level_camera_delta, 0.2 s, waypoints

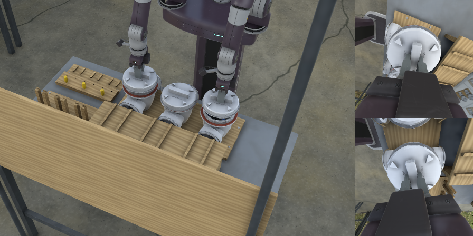R -123 1349 1416, 0 100 1, -29 1 -96, 20. L 217 1328 1263, 0 100 -1, -28 -1 -96, 20. Base. Camera 1559, 2 76 65, 100 -3 0

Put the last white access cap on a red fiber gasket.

R500511501500499500481 L499523500500500500481
